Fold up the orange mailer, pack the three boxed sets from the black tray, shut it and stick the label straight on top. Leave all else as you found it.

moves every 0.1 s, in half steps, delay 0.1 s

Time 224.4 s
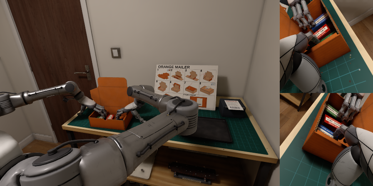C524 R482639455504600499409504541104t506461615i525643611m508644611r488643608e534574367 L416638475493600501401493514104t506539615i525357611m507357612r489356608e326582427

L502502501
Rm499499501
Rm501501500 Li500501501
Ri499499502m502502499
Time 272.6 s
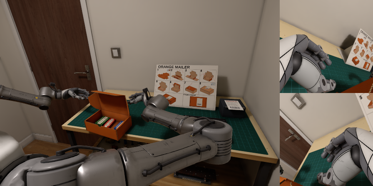C524 R485606463409531529531502595034t515526634i525576635m507576636r488576631e551578341 L408606487590531469468497405034t514474635i525424636m506424635r489424632e303553417

R598496439e528442450 L493512421503506499500
R583502432e524452449 L494512420500506500500
R545502420e523480434 L493514421500506500500e471504479
R501506405e522512419 L493516423501508498500e471510479
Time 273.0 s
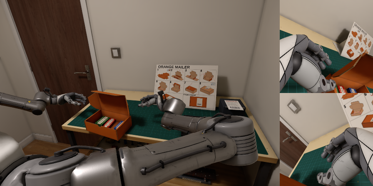C524 R502606449410531529531502595034t515526634i525576635m507576636r488576631e557569327 L406609470589531466465498406034t514474635i525424636m506424635r489424632e294555411

R473508395 L493514423501508498500e475510481
R458510394 L492514421500508500500
R446514399 L493514421502508501500
R435516407500502500500 L495514424502508501500
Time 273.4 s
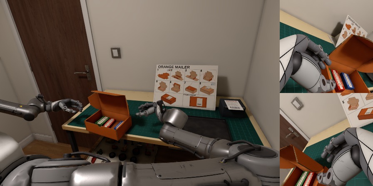C524 R494608428410532530532502595034t515526634i525576635m507576636r488576631e560580306 L405613454587531462460499408034t514474635i525424636m506424635r489424632e287557405

R419522421502506501500 L495516424501506498500
R410526437502508501500 L495516422501506498500
R405528446502510501500e451636470 L497518423500508500500e486504485
R404528447502510501500e439630481 L507518426500508500500e495502496
